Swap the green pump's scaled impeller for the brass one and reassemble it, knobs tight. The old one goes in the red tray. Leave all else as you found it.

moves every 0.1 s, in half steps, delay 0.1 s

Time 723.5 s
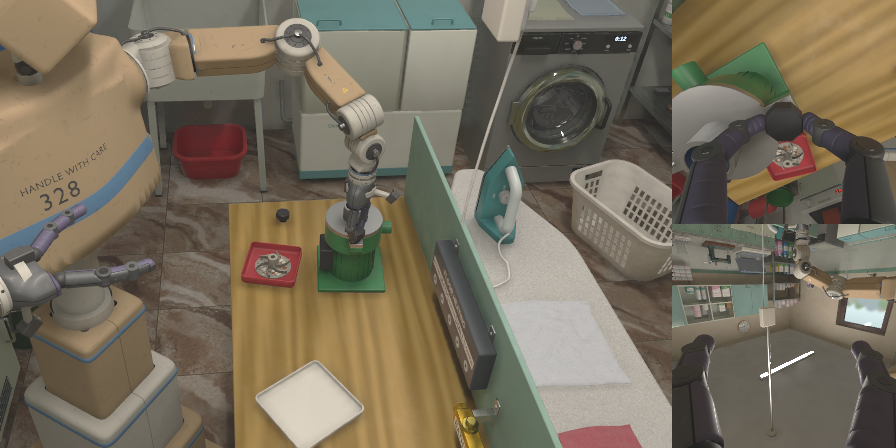C539 R432651426566507575425496566126t500426646i500574647e339681380 L523756560500600500454500411029t500523646i500478647e485658589

L498496501500516500500t500503500i500497500
Lt500505500i500495500
Lt500506500i500494500
L498498501t500503500i500496500
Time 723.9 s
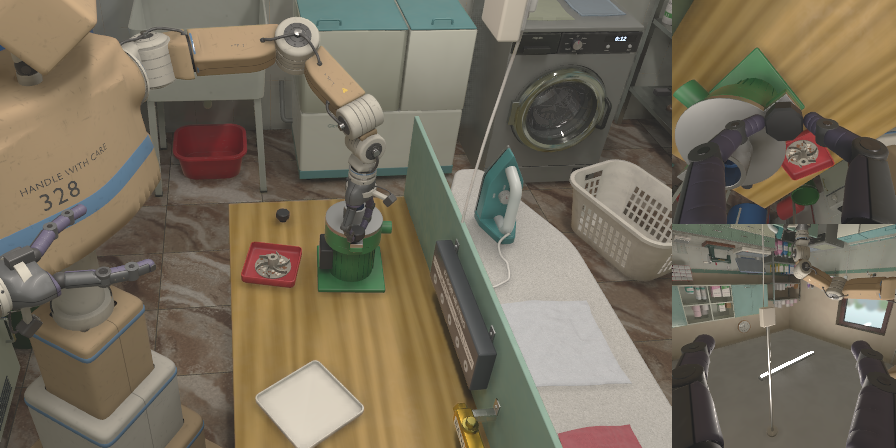C539 R432651425566507575425496566126t500426646i500574647e339681380 L524756560500600500444500417037t500528646i500474647e485657588

L498498501500492500500
L498498501500454500500
L498498501500412500500
L498498501500390500500
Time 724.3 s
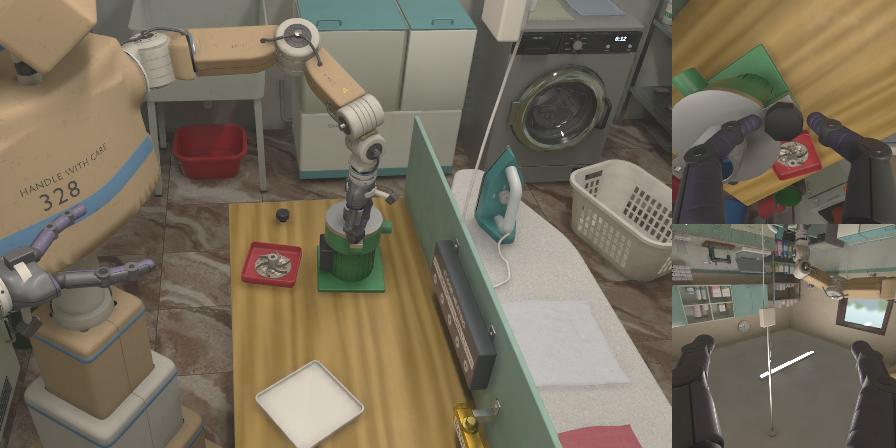C539 R432652425566507575425496566126t500426646i500574647e339681380 L524756560500600500463500407043t500530646i500471647e485658588

L497498503500384500500
L497498503501384498500
L498498501501388498500
L496498501500384500500
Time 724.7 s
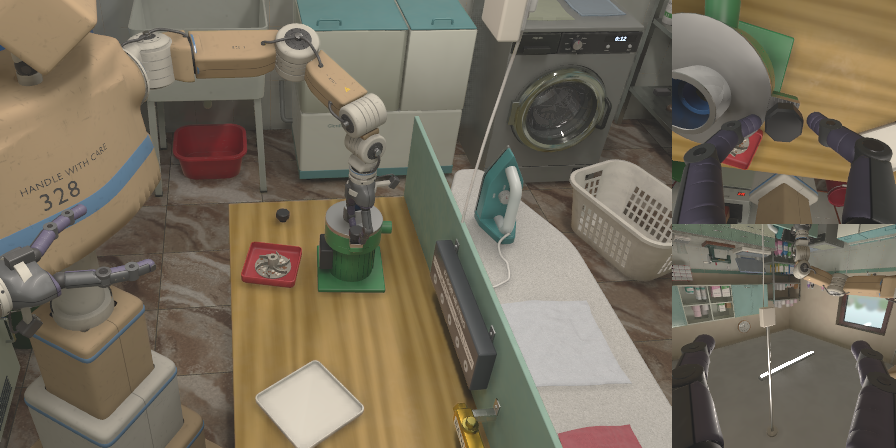C539 R432651425566507575425496566126t500426646i500574647e339681380 L524756560500600500544500410043t500530646i500471647e485662590

L498496501500384500500
L498496501500388500500e502508494
L498498501500388500500
L498498501500386500500e500498492
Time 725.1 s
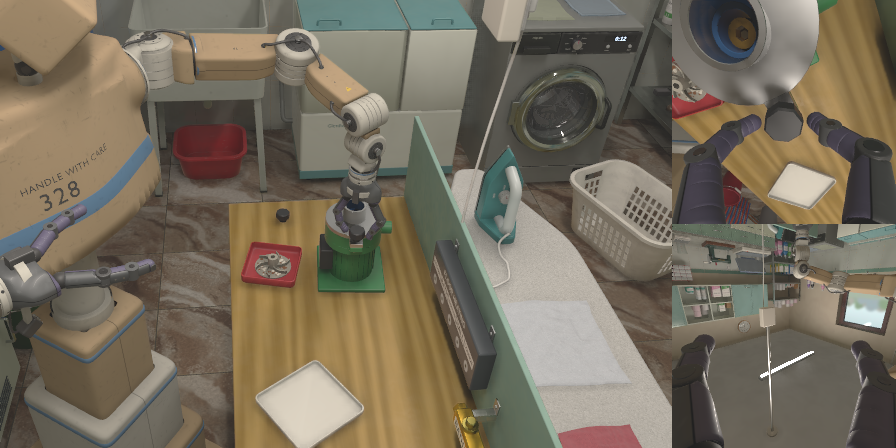C539 R432652425566507575425496566126t500426646i500574647e339681380 L524756560500600500596500472043t500530646i500471647e485665591

L498498501500384500500
L498496499500386500500e503500490
L496498501500386500500
L498496501500386500500e502498492
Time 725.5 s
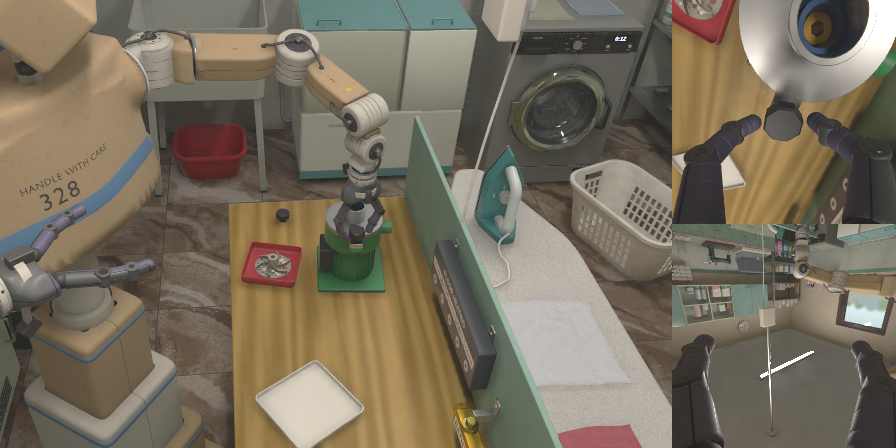C539 R432652425566507575425496566126t500426646i500574647e339681380 L524756560500600500585500552043t500530646i500471647e485665591

L497498503500384500500
L498498501500386500500e500498492
L497498503500384500500
L498496501500386500500e502496492
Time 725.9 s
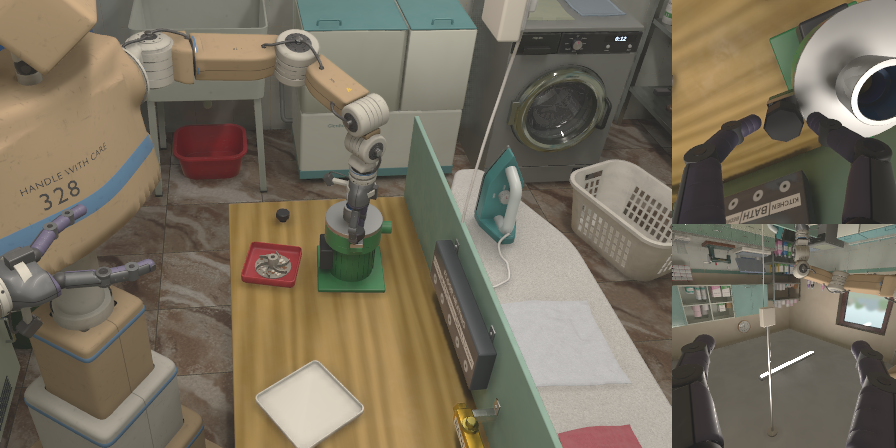C539 R432651425566507575425496566126t500426646i500574647e339681380 L524756560500600500518500598043t500530646i500471647e485665591

L496498501500386500500
L498496501500386500500e502502494
L497496503500386500500e499498496
L498498501500386500500
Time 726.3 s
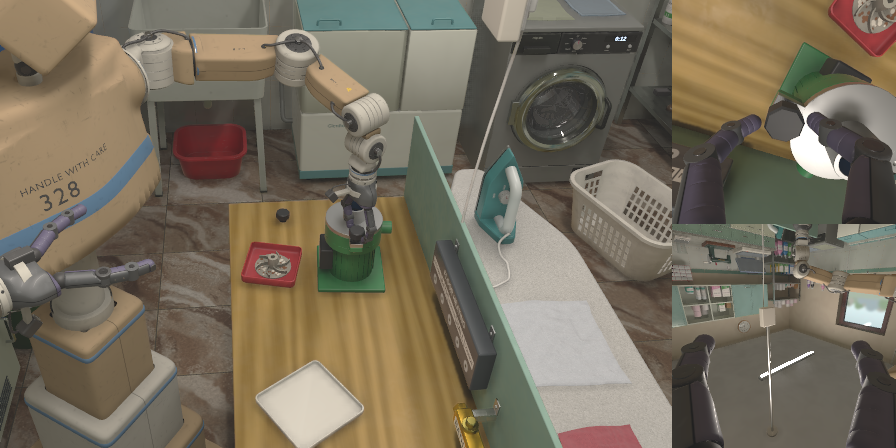C539 R432652425566507575425496566126t500426646i500574647e339681380 L524756560500600500439500579043t500530646i500471647e485665591

L498498501500388500500e500500494
L498498501500386500500
L498496501501392498500t500495500i500506500
L498498501501422498500e501506496
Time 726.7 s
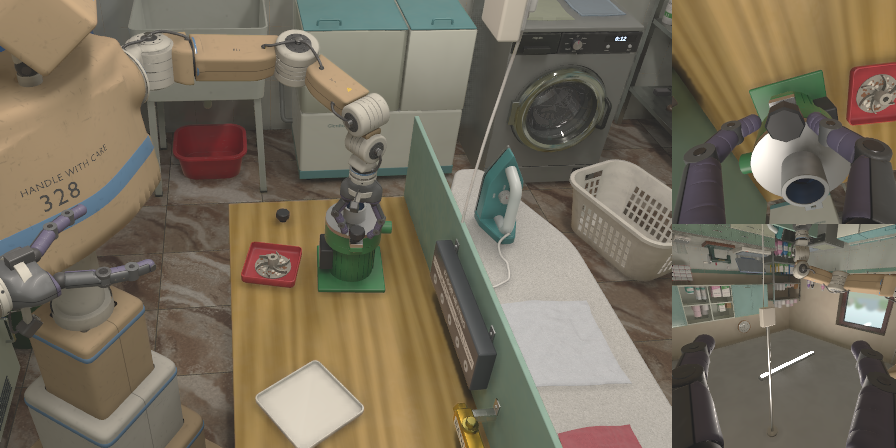C539 R432652425566507575425496566126t500426646i500574647e340681380 L524756560500600500401500510042t500530646i500471647e485665591

L496498501500456500500t500495500i500506500
Lt500495500i500506500
L498496501500496500500t500495499i500507498
Lt500488496i500518494
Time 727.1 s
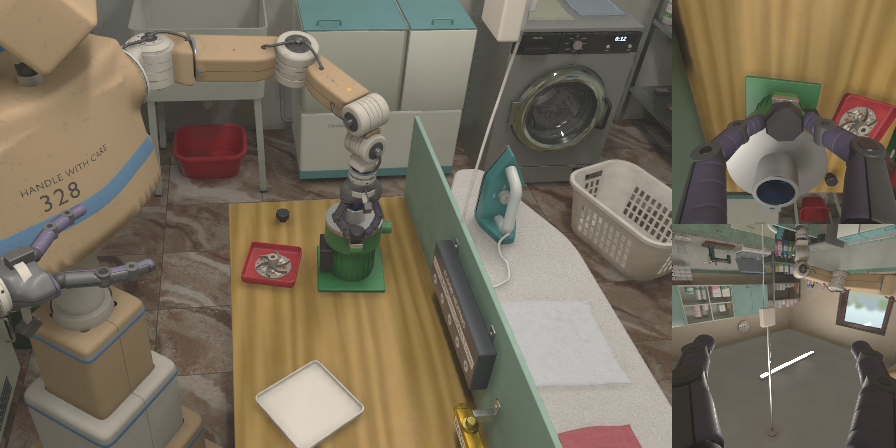C539 R432652425566507575425496566126t500426646i500574647e340681380 L524756560500600500402500481032t500525647i500476647e485666591

Lt500482493i500527488
L498498501498508499500t500480492i500528487
L498496501498546499500t500479492i500529487
L498496501500588500500
L498496501500610500500
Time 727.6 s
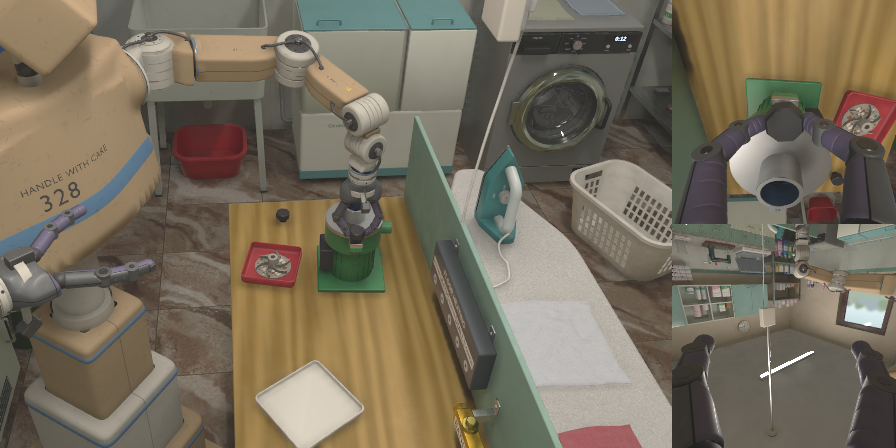C539 R432651425566507575425496566126t500426646i500574647e340681380 L524756560500600500400500494029t500523646i500478646e485666591

L498496501500614500500e506482487
L498496501500614500500
L498496501501616498500
L498496501500614500500
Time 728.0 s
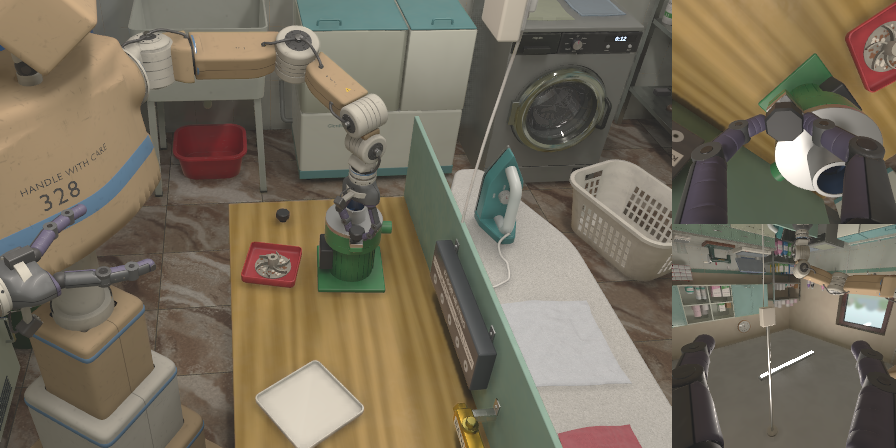C539 R432651425566507575425496566126t500426646i500574647e339681380 L524756560500600500427500568029t500523646i500478646e485662590

L498496501500616500500
L498496501500616500500
L498496501500616500500
L498496501500616500500e502498492
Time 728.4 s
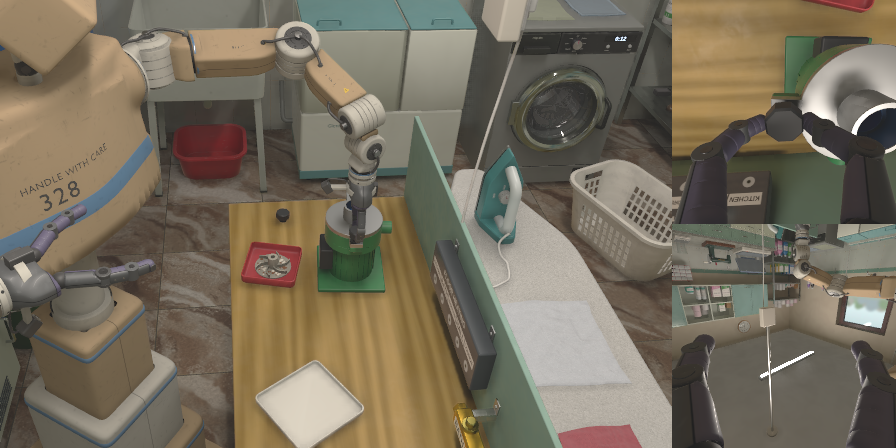C539 R432652425566507575425496566126t500426646i500574647e339681380 L523756560500600500501500600029t500523646i500478646e485660589

L499496502500614500500
L499496502498614499500e501500496
L499496502500614500500
L498496501500616500500e502504494
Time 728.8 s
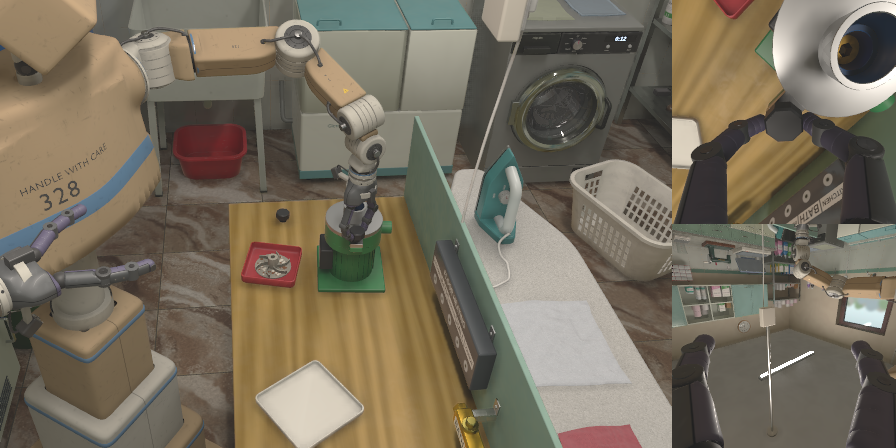C539 R432651425566507575425496566126t500426646i500574647e339681380 L523756560500600500575500566029t500523646i500478646e485659589

L498496501500616500500
L498496501498616499500e499502496
L498496501500616500500e503506497
L498496501500614500500
